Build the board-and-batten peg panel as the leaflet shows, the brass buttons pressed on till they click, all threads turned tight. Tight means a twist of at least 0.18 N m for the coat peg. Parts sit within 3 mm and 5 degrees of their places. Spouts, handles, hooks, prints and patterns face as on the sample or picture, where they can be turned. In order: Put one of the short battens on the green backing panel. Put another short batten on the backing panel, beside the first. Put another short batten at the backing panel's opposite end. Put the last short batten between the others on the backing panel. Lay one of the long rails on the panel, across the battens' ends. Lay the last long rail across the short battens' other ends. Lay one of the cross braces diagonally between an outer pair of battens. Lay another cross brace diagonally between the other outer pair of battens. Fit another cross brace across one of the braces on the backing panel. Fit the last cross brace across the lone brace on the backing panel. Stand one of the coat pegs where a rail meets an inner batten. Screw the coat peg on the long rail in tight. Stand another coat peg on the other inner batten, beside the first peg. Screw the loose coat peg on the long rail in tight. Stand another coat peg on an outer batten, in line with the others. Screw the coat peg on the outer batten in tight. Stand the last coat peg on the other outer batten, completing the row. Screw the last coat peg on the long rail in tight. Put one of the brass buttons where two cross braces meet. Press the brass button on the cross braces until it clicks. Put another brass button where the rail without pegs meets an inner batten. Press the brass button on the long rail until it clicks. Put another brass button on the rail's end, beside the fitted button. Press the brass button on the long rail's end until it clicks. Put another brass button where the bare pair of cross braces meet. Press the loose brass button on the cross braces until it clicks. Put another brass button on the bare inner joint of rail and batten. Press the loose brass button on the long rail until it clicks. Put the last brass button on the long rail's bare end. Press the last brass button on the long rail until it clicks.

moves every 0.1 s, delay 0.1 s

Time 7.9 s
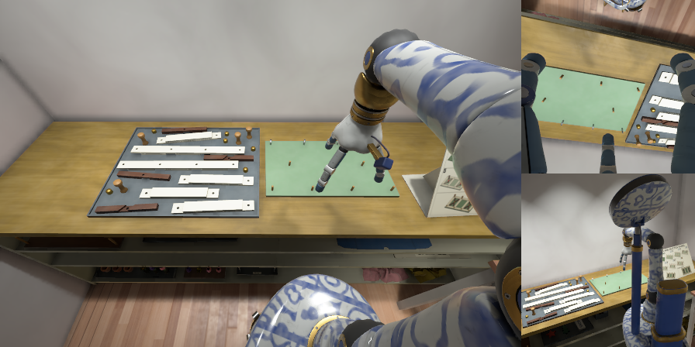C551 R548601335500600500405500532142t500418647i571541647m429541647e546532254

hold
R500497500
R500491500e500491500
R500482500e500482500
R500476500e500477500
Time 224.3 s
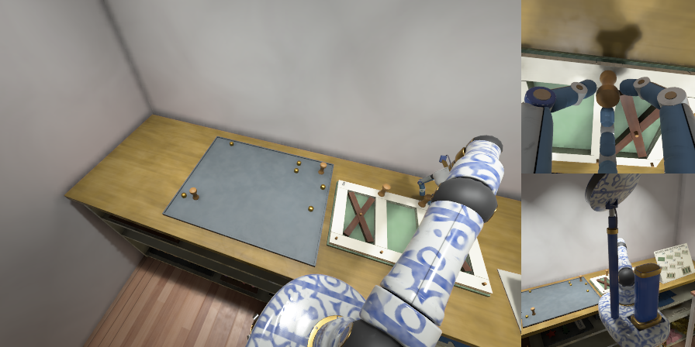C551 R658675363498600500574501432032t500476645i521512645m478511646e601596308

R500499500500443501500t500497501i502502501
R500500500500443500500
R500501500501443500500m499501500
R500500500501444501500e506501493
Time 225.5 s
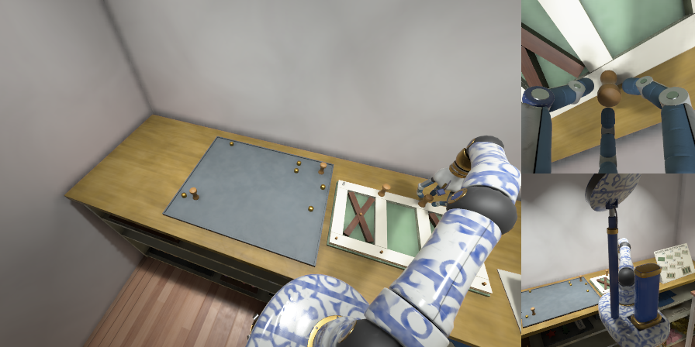C551 R658674363498600500472500596038t500473646i523514647m476514646e606596303

R500499500500443500500
R500499500500444500500t500502500i498498500m501499500
R499500500501443500500t500508500i493496500m506497500
R499500500501447501500t500511500i490494500m509495500
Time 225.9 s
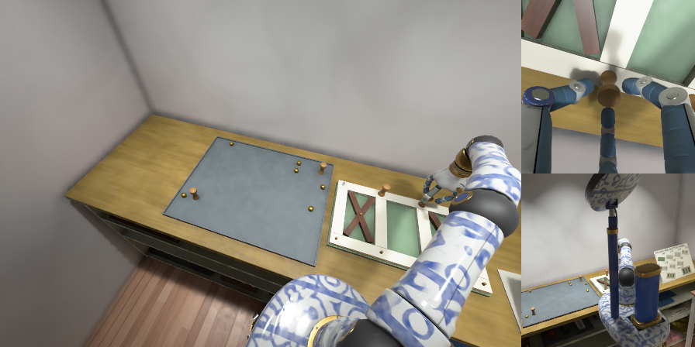C551 R658674363498600500410499543037t500474646i522513647m476513646e607597302

R500499499500467500500t500505500i496497500m509495500
R501500500500487500500t500499500i498499500m504498500
Rt500504498i495496497m504498498
Rt500510496i488492494m510495494
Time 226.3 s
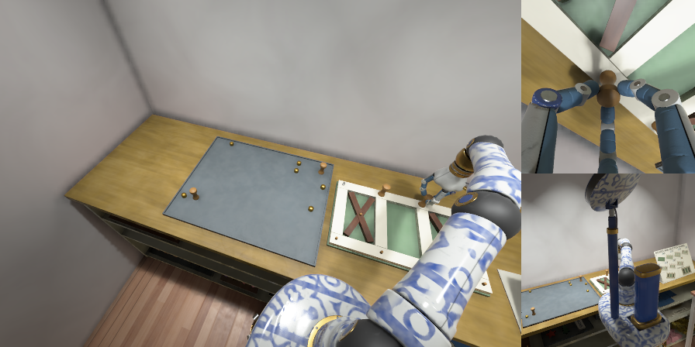C551 R658674363498600499400498504025t500479647i518511647m482510647e608597301

R500500500500504500500t500516493i480488488m518490489
R500500500500522500500t500524487i470482478m529484480
R500500500500541500500t500529482i464479470m534480472
R500500500499550499500i464479470m534480472
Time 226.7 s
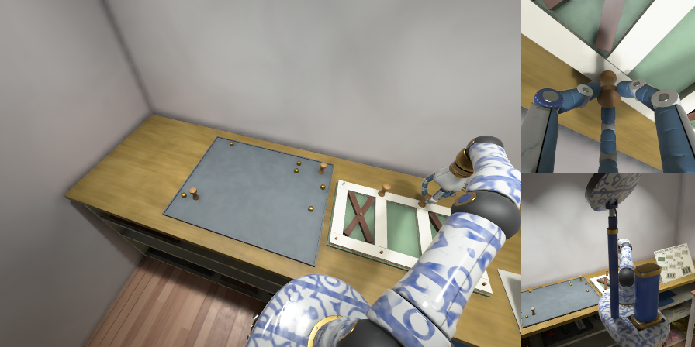C551 R658675363498600500403498525021t500483646i516510646m484510646e608597301

R500499500499552500500
R500499500499553500500
R500499500499553500500m533480473
R500499500499552499500
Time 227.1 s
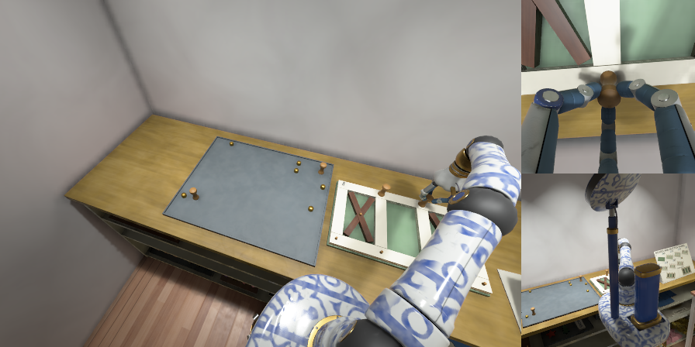C551 R658675363498600499448499585020t500483646i516510646m484510645e607597303

R500499501500553499500
R500499501500553499500
R500499501499552500500
R501499501499552500500
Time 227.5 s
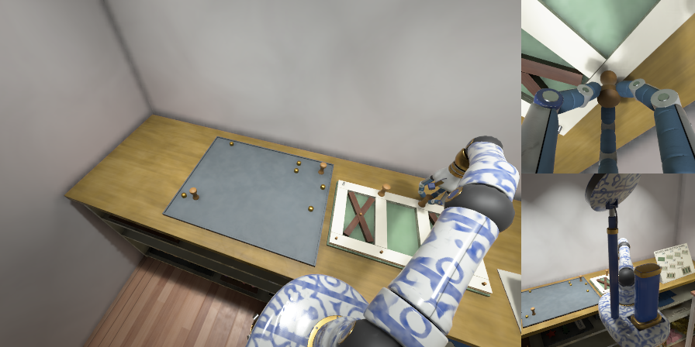C551 R658675363498600500522501598020t500483646i516509646m484509645e605595304

R501499500499553499500
R501499500499552499500t500529482i463481470
R501499500500550500500
R501499500500542500500
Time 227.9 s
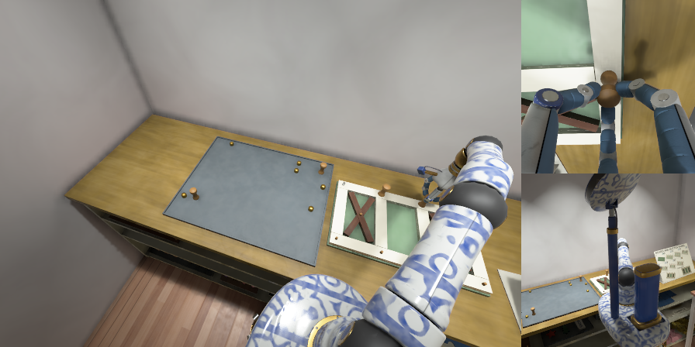C551 R658675363498600499584502555020t500482646i516509646m484509645e604596306

R501499501499533499500
R501499501499528499500
R501499500500526500500
R500500500500492500500i461483470m531479474
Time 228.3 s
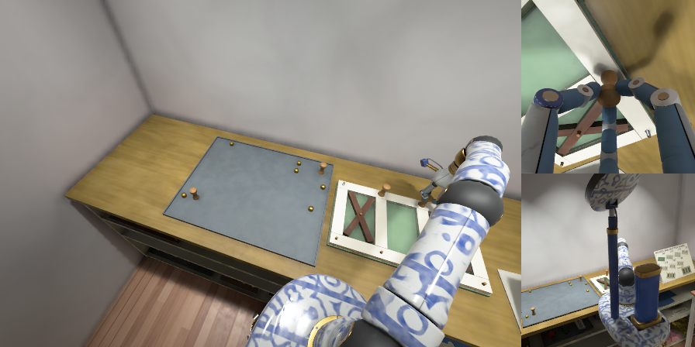C551 R658675363498600499600502509020t500482646i518508646m486511645e603596307

hold
hold
hold
hold
R501500500500508500500
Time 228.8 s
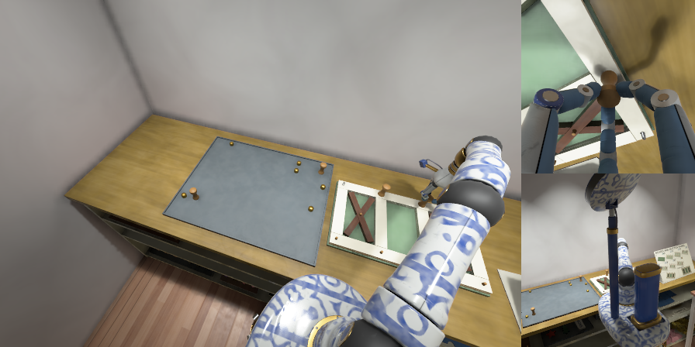C551 R657675363498600499598502521020t500483646i516510646m484509645e603595307

R501500500500516500500
R500500500499520500500
R500500500499519500500i461484470m531478474
R500500501500512500500
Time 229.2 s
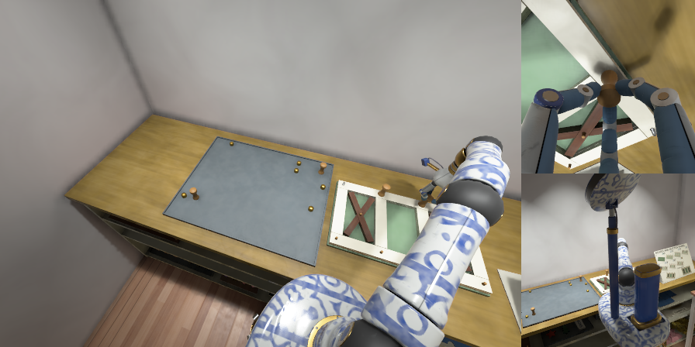C551 R658675363498600500600502507020t500483646i518508646m486511645e602596307

Ri459486470m528476475
R501500501500502500500
hold
Rt501529481i459487470
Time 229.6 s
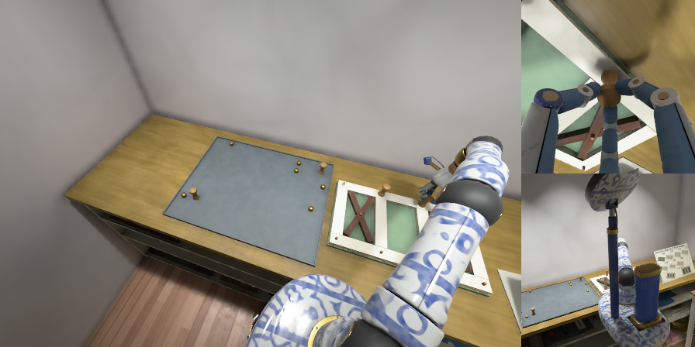C551 R658675363498600499600502493020t500483646i518507646m486511645e602596307

Rt500523487i467486478m523481482
R500499501t500508496i487496495m508493495
Rt500499500i500500501m499500500
R500499501t500499500i500501500m499501500
Rt500499500i501501500m499501500
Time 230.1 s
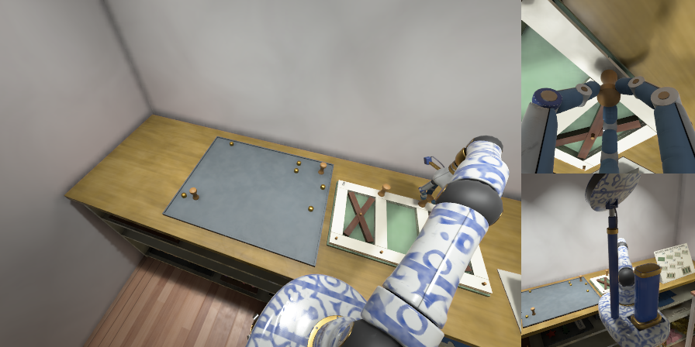C551 R658675363498600500600502492024t500480646i519507647m484512646e602596307

Rt500499499i502502499m499501499
R500499500t500495500i505504500m495502500
Rt500491500i506506500m491503500
R500498500i504505500m493502501
R499489500t500496500m496500501
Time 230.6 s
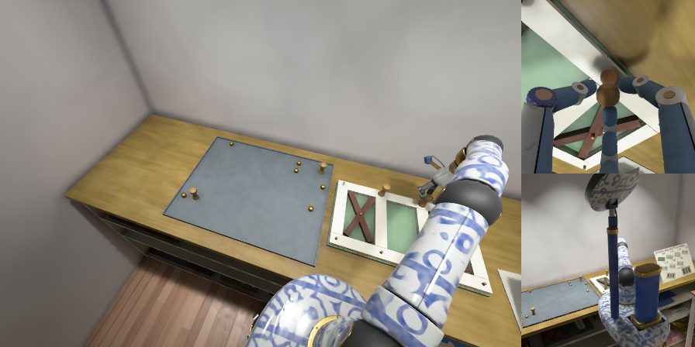C551 R658674363498600499600502492035t500475646i523511647m480514646e602596307

R496479501500499500500
R485475507500494500500m499499500
R472476514500490500500
R462481519500486500500
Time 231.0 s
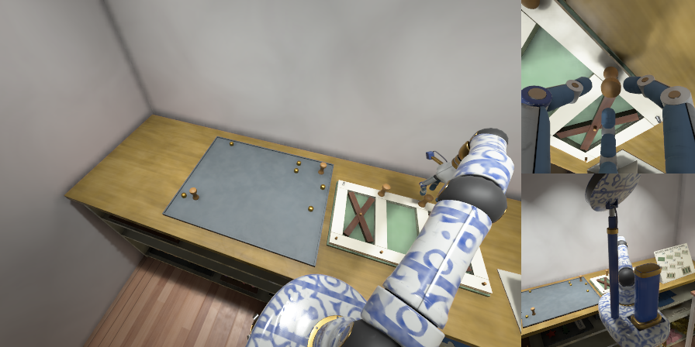C551 R655667364498600499600502495042t500471646i525514646m475514647e600591307

R456486522500484500500
R453491524500483500500
R453494524500483500500
R453496524500483500500
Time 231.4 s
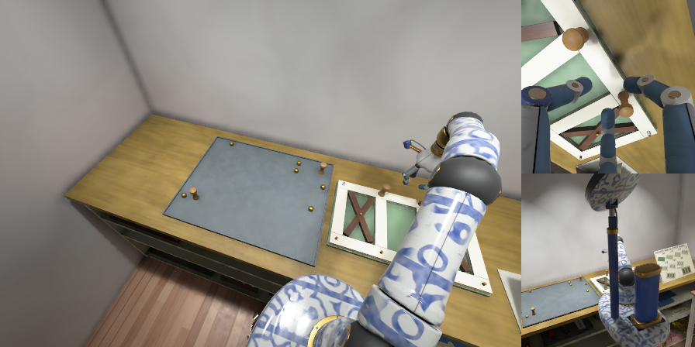C551 R640661372499600499599501515042t500471646i525514646m475514646e590581310

R453498524500483500500
R453499523501483500500
R452500523501482500500
R453501523500482500500
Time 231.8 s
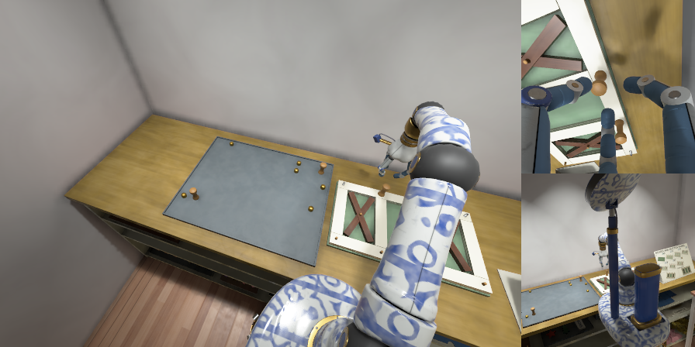C551 R617660383500600500591501542042t500471646i525514646m475514646e580577314

R453502524500483500500
R453503524501483500500
R453504524501483501500
R453505524501483501500
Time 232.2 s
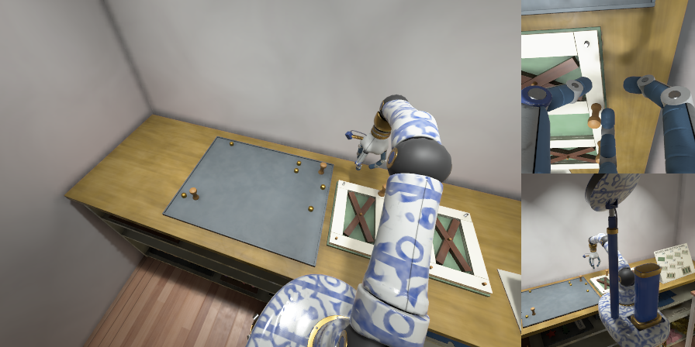C551 R597661393500600500577500564042t500471646i525514646m475514646e572578318

R453506524500483500500
R455508522500483500500
R459511520501485500500
R471514514501489500500
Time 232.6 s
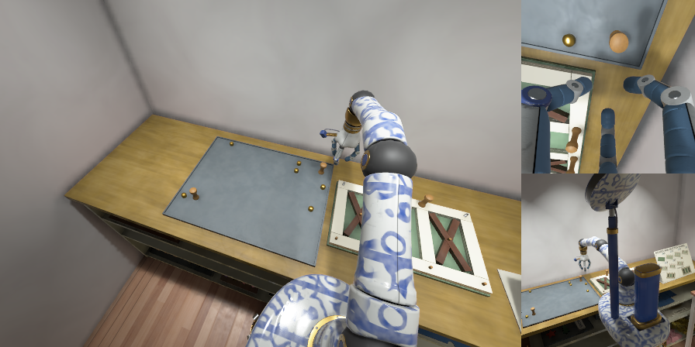C551 R579663402500600500561500580042t500471646i525514646m475514646e563586324

R483515508501494500500
R493510504
R498504502500499501500
hold
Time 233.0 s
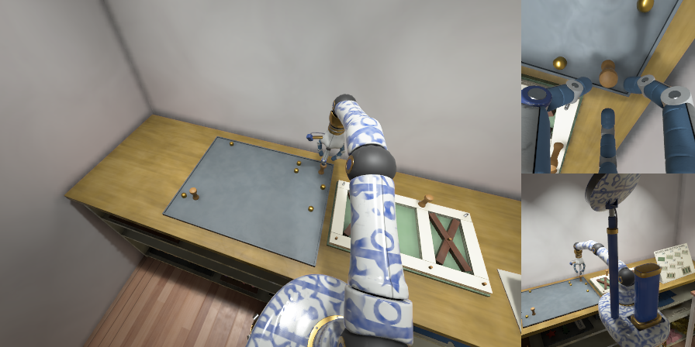C551 R568669407500600501549499587042t500471646i525514646m475514646e559592327

hold
R500504499
R500508499
R500511499
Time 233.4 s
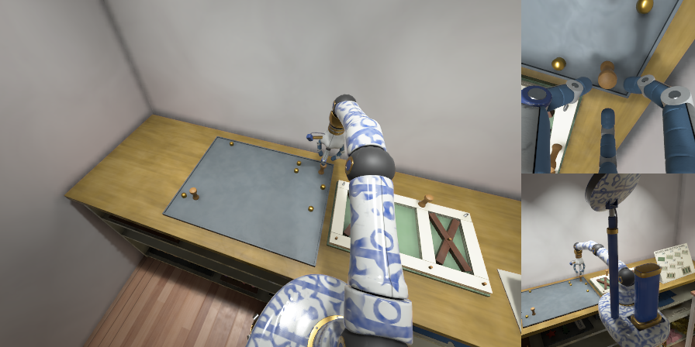C551 R568670408499600501548500588042t500471646i525514646m475514646e559593328

R500513500499500500500
R500515500
R500515500t500502500i498499500m502499500
R500512499t500507500i493496500m507496500
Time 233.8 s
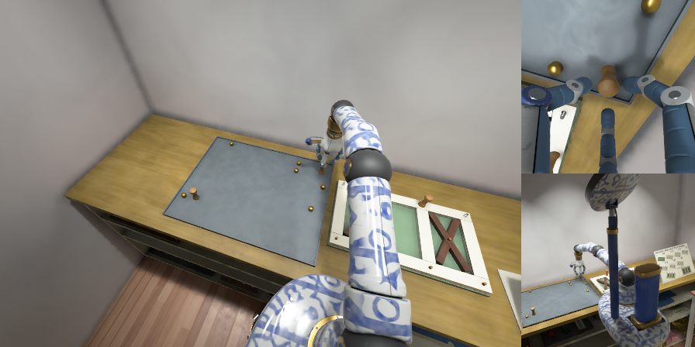C551 R568676407499600500548501588042t500471646i525514646m475514646e559596328

R500507500t500511500i490495500m510495500
R500504500t500511500i490495500m510495500
R500502500t500502500i496498499m503498499
R500501500t500504498i492496496m507496496
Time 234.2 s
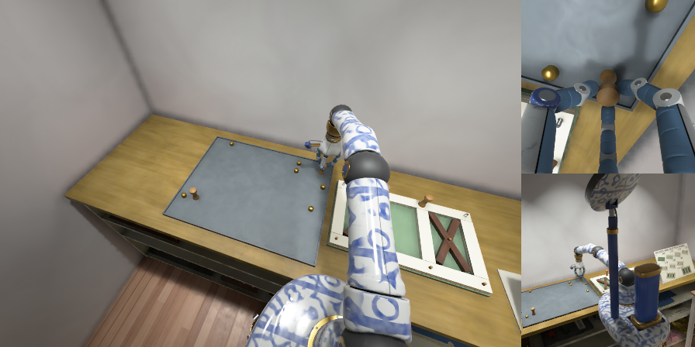C551 R568679407499600500548501588026t500479646i519510647m482511647e559598329

Rt500508496i487493493m512493493
Rt500510495i487493493m513493493
hold
Rt500509496i488493494
hold
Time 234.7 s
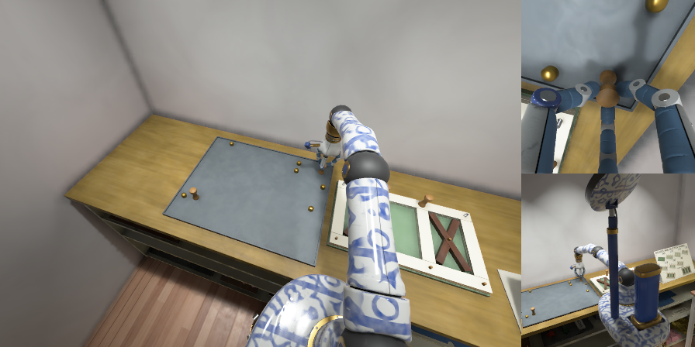C551 R568680407499600500548501588022t500481646i516510646m483509646e559598329

hold
R501492499500499500500
R504482498500497500500
R510473495500492500500
R517470491500487500500
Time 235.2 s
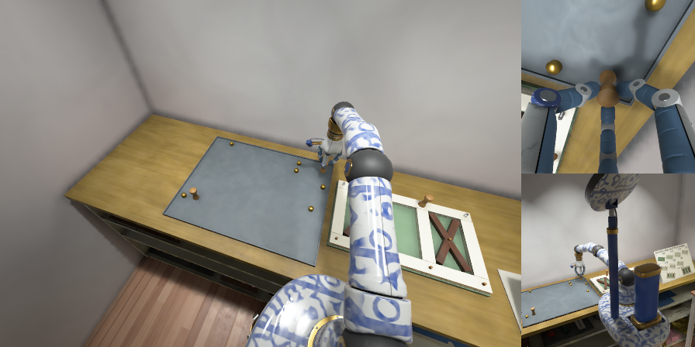C551 R569676407499600500547500588022t500481646i516509646m483509646e560595328

R526470487500481500500
R533473484500476500500
R536478482500473499500
R535483482499473499500
